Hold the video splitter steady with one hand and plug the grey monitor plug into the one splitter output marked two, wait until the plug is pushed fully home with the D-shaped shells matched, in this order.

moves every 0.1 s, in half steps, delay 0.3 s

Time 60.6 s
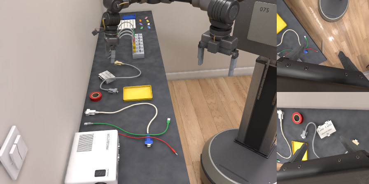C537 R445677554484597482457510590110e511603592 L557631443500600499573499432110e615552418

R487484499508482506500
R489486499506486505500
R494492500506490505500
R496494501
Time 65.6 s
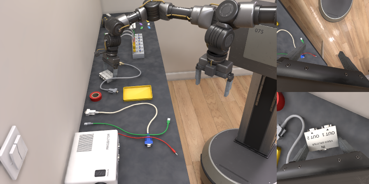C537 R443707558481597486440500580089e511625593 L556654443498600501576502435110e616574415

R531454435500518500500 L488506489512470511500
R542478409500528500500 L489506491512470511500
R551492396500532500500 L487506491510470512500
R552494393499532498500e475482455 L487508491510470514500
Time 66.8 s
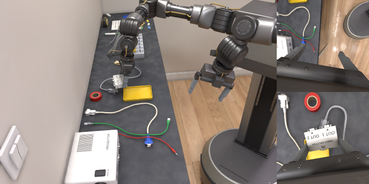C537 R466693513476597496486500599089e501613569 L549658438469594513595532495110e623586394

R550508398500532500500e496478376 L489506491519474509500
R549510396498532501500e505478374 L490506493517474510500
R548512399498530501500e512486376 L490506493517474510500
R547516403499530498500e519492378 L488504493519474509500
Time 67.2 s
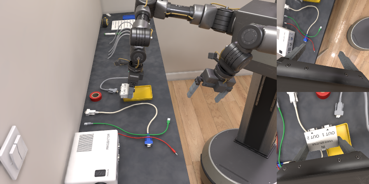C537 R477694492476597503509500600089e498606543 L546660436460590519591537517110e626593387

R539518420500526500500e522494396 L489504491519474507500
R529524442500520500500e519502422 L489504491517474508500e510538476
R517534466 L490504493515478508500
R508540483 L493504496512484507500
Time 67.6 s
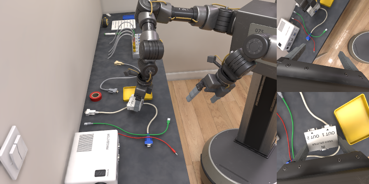C537 R486697472477597507530500595089e502604519 L544661434451584522584539539110e628599382

R503540495 L493502498509488504500
R500530500 L497500497505492503500
R500516500 L499500498502496501500
hold
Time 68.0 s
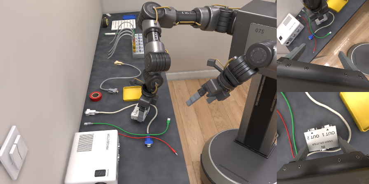C537 R489704465478597509536500593089e503608512 L542662433444580522575538554110e630605379

hold
hold
R501500502500502500515
hold
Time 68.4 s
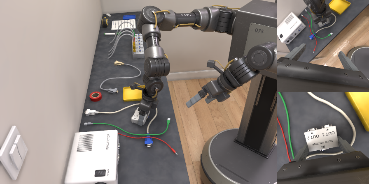C537 R489708465478597509536500593089e503610512 L542662432443579522573537557110e630605379

hold
hold
R500496500 L498500501500500500494
R500480500 L490504507502496501500
R499462502500498500492 L477510515507492502482
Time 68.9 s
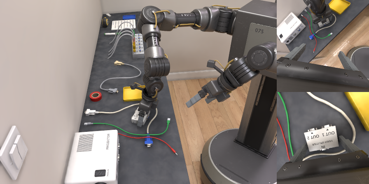C537 R489708465478597509537500593104e503610512 L542662432443579522574537557110e630605379

R485448521499498498500 L462518528514488504500
R469448542498498494478 L448524536519484507485
R452462564497500488500e486476581 L437530543523480506500
R442482579496498487485e485490592 L434532544523478506485
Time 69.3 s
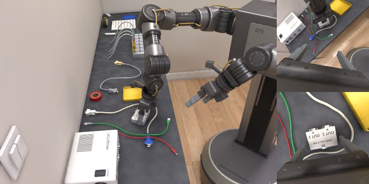C537 R488701467478597509536500593096e502606515 L537664435441577523570535562092e627608380

R437492585494498487500e487500591 L432532545523478508500
R437492585494498487485 L434532544525480507486
R436490583496498487500 L436532544525482507500
R437492585497498488491 L435534542525482507500
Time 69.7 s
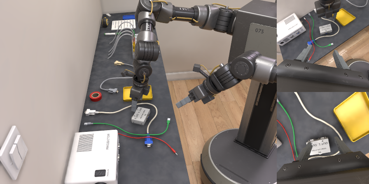C537 R479696480485599506535500594068e500603532 L526670443435571526560528575063e618619386

R438494582497498488500 L434538544523482506500
R437494585497498488500 L434542544520484505500
R436494583497498488500 L439546542518488505500
R438494582495498489500 L445548534518488505500
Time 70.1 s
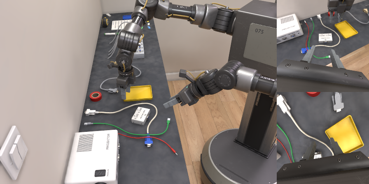C537 R464694499495600502533500594046e499605546 L511678453428563529547515587050e610632395

R448498571495498491500 L461548524518490505500
R458502558498498492500 L479546512514492504500
R475510534 L493536504509494504500
R489516513499500498500 L500522500
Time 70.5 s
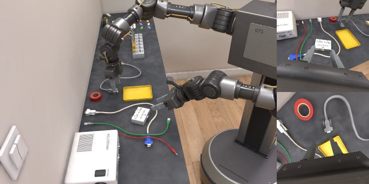C537 R453693514503600499532500595046e499608551 L500686460424558530541505591050e605643405

R497514503499500498500 L501512498502498501500
L500504500
R500502500 L500502500
hold
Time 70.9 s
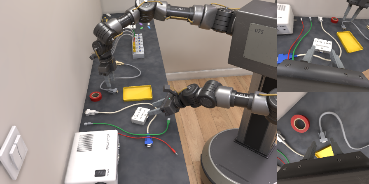C537 R448696520507600497531500595046e498610548 L498693462422554531537500593050e606649406

R502500499
hold
hold
hold
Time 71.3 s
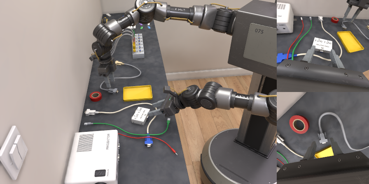C537 R448696520507600497531500595046e498610548 L498693462422554531537500593050e606649406

R500510500 L500516500
R500522500502500499500 L501532502
R500534500 L497542503
R501540498502500499500 L493542504
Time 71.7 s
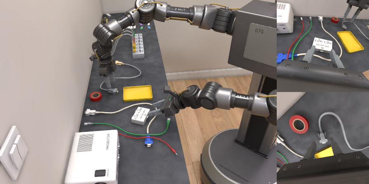C537 R448698520507600498531500595046e498611548 L498695462422554531537500593050e606649406

R501538498 L489538505
R499534498e496530499 L488534508
R500526500e496528501 L487526506
R501518502 L491522505
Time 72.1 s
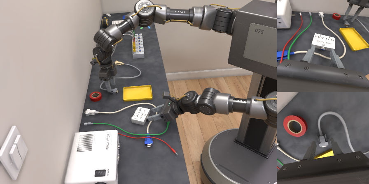C537 R448705520507600499531499595046e497615546 L497703462422554531537500593050e605654410

R500508500 L495512504
R502502499
hold
R500500500500500500460 L500502500499500498460
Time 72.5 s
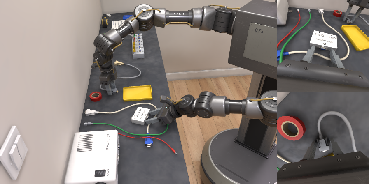C537 R448709520507600499531499595046e496619546 L495707463422554531537500593050e604656413

R498500501500500500460 L500502500499500498460
R500500500500500500460 L499502498500500500460
R500500500500500500467 L502502499502500499460
L502502501502500499470
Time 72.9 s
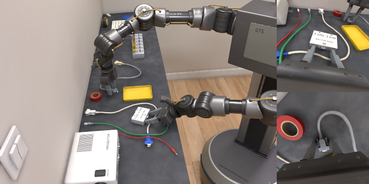C537 R448709520507600499531499595031e496619546 L494707463422555531537501593037e604656414

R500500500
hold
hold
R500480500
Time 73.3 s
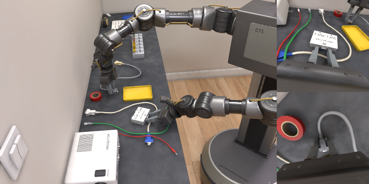C537 R448709520507600499531499595030e496619546 L494707463422554531537500593029e604656413

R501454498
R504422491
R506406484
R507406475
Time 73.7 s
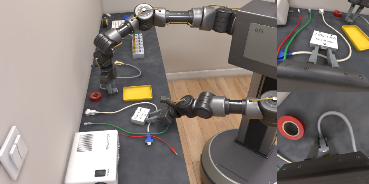C537 R448705520507600499531499595030e497617547 L494707463422554531537500593029e604656413

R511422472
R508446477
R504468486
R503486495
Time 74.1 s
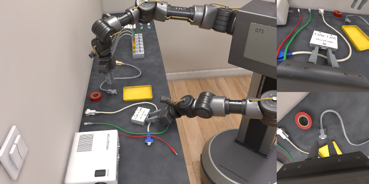C537 R450687515507600498531499595013e498607545 L494707463422554531537500593029e604656414

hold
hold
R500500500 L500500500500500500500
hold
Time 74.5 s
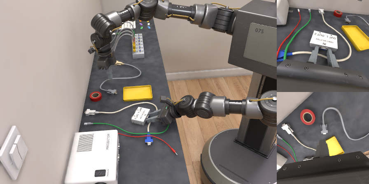C537 R450682514507600499531499595000e499605543 L494707463422554531537500593029e604656413

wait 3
R495518506500506500540
R491540511498510501540
R486562517498514501540
R484566517498516501540
R487552514499514502534
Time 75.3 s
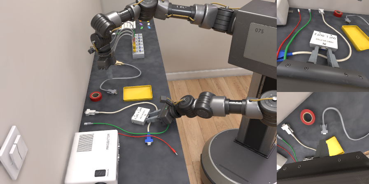C537 R449686515507600498535499594000e498607544 L494707463422554531537500593029e604656414

R492532509499510502500
R495516506
R498508501500502500500
hold
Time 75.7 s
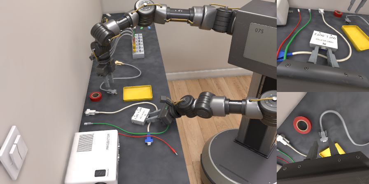C537 R447696517506600497543500590045e497614546 L494707463422554531537500593029e604656413

hold
hold
hold
hold
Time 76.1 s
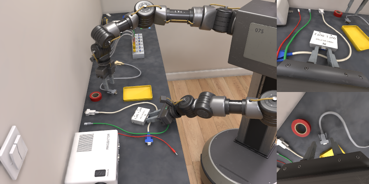C537 R446698518506600496544500590046e497615545 L494707463422554531537500593029e604656413

R502514501502498499500
R502530501504496499500
R502540501
R501542502502498499500
R501534502
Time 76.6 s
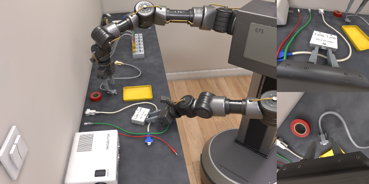C537 R447701518506600498543499590046e497616544 L494707463422554531537500593029e604656413

R500524500
R502512499
hold
R500500500
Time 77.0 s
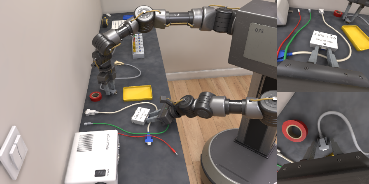C537 R447708518507600499542498591046e496621543 L494707463422554531537500593029e604656413

R500500500500500500460
R500500500500500500460
R500500500500500500460
R500498500500500500460
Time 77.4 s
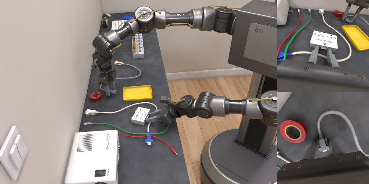C537 R447709518507600499542498591046e496621543 L494707463422554531537500593029e604656413

hold
hold
hold
hold
R500482500e502482499
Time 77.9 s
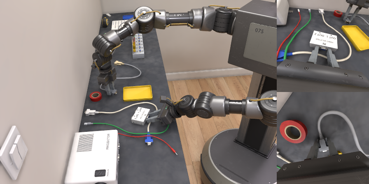C537 R447709518507600499542498591030e496621543 L494707463422554531537500593029e604656413

R501462498
R504446491
R506440486
R508440477
R510442470
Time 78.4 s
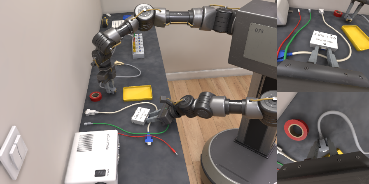C537 R447702517507600499542498591030e497616544 L494707463422554531537500593029e604656413

R511456474
R507472481
R504486491
R501494496
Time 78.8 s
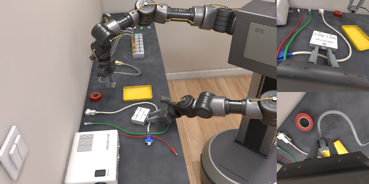C537 R449690512507600499542498591030e498610541 L494707463422554531537500593029e604656413

hold
hold
hold
hold
hold
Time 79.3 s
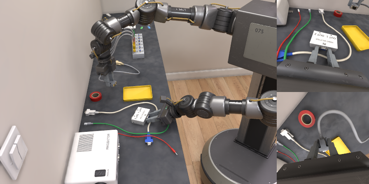C537 R449689511507600499542498591030e498609540 L494707463422554531537500593029e604656413

R508490485500498500500
R517480466
R527468442500496500500e508470477
R533464426e511464466
R535468411500496500500
R532480403500496500500
R527498399499496498500
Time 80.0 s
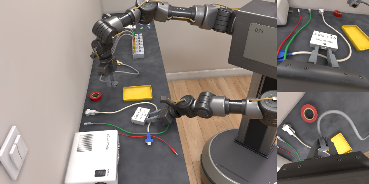C537 R453685503507600499540498591030e499604536 L494707463422554531537500593029e604656413

R521514400500496500500
R516536412498496501500
R512554432498496501500
R507572460
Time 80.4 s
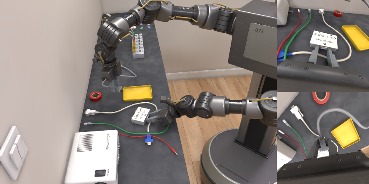C537 R459682483507600499538498592030e502604520 L494707463422554531537500593029e604656413

R505580482
R508578493
R513566494
R513544494
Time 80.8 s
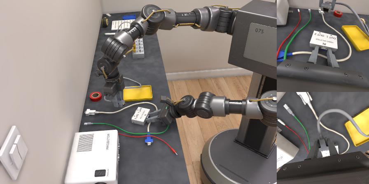C537 R461696471507600499536498593030e502613512 L494707463422554531537500593029e604656413

R513526494
R510512497
hold
R502500499
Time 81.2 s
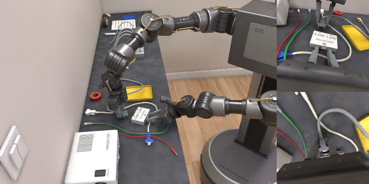C537 R464706469507600499536499593030e501619513 L494707463422554531537500593029e604656413

hold
hold
hold
R505500496
R511500495
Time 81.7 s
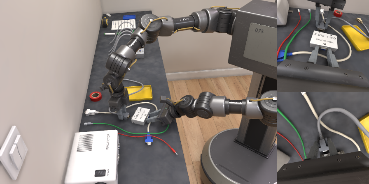C537 R465707469507600499536499593030e501619513 L494707463422554531537500593029e604656413

R513498494
R512498497500502500500
R510500497
R508500498
R505500496
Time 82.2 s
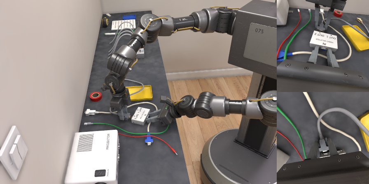C537 R467707468507600499536499593030e501619514 L494707463422554531537500593029e604656413

R506498498
R506498498 L498500501
R506500498 L497500503
R509500495 L495500504
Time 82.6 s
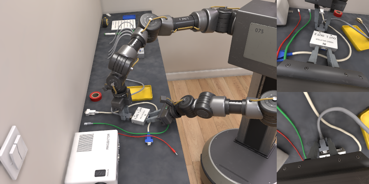C537 R468707468507600499537499593030e501619514 L494707463422554531537500593029e604656413

R511500495499500496500 L493500504500502500500
R515500494 L489500505
R519500493498498494500 L487500506
R521500492 L487500506
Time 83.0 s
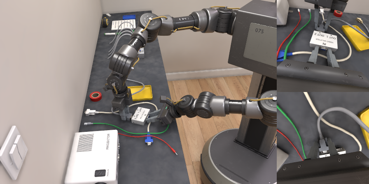C537 R468707468506600499537499593030e500619515 L494707463422554531537500593029e604656414

R523500491498498494500 L485500506501502502500
R524500491 L483500507
R523500491498498492500 L484500509501502502500
hold
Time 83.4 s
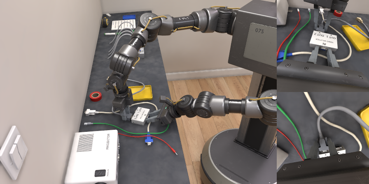C537 R469707467506600498537499593030e500618515 L494707463422555531538500593029e604656414

hold
hold
R517502493 L487500506
R511502495498498494500 L491500505501500502500
R506500498501498496500 L495500504
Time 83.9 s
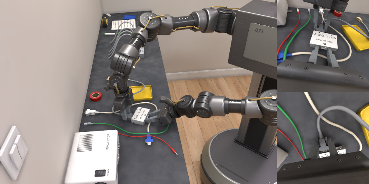C537 R470707467506600498538500593030e500618516 L494707463423555532538501592029e604656414

R502500499502498499500 L498500501501498502500
R498500501 L502500499
R496500501501500502500 L506500498500498500500
R494500502
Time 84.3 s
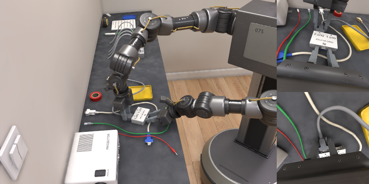C537 R469707467507600498537499593030e500619515 L494707463422554531537501593029e604656414

L506500498
hold
hold
hold
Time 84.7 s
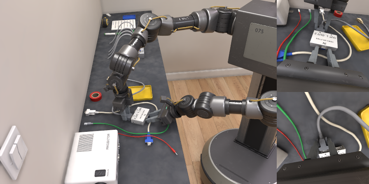C537 R469707467506600499537499593030e500619515 L495707463421554531537501593012e604657413

hold
R500500500500500500516 L508484498500500500532
R500496500 L515468494500500500540
R498478501 L530446487500500500540
R497454503 L543432483500500500540
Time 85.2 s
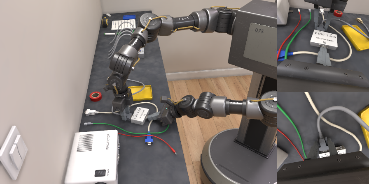C537 R469707467506600499537499593030e500619515 L495707463422554531537501593000e605656412

R491426511 L551424481500500500540
R487406518e508434512 L553426481500500500530
R486406523e510430507 L549434482
R487418520 L541446484500500500504
